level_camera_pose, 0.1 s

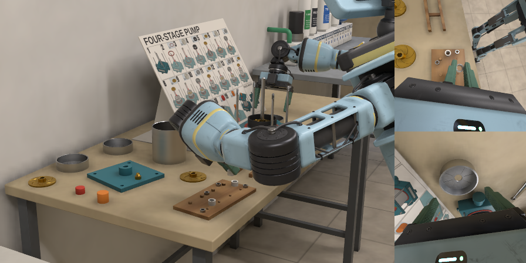R 264 570 2104, -21 90 -38, 87 -1 -50, 110. L 86 554 1445, 52 75 41, 63 -1 -78, 17. Base. Camera 638, 0 30 95, 100 0 0
R566643776479590462587499450110 L522639611552575541563499422017 B500500500

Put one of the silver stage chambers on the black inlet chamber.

L524632621551574543566499425000
